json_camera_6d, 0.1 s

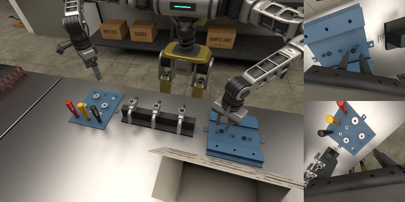R -267 -136 759, 8 68 73, -61 -54 57, 110. L 294 100 692, 8 68 73, -68 -50 53, 29. Base. Camera 1498, -8 -68 -73
{"right": {"position": [-0.267, -0.136, 0.759], "rotation": [-0.786, 0.493, -0.374, -0.614, -0.543, 0.573], "gripper": 0.110}, "left": {"position": [0.294, 0.100, 0.692], "rotation": [-0.726, 0.540, -0.426, -0.683, -0.497, 0.535], "gripper": 0.029}, "base": [0.000, 0.000, 0.000]}

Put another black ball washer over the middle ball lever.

{"right": {"position": [-0.267, -0.137, 0.759], "rotation": [-0.784, 0.494, -0.375, -0.615, -0.541, 0.573], "gripper": 0.110}, "left": {"position": [0.295, 0.104, 0.695], "rotation": [-0.726, 0.540, -0.426, -0.683, -0.497, 0.534], "gripper": 0.029}, "base": [0.000, 0.000, 0.000]}
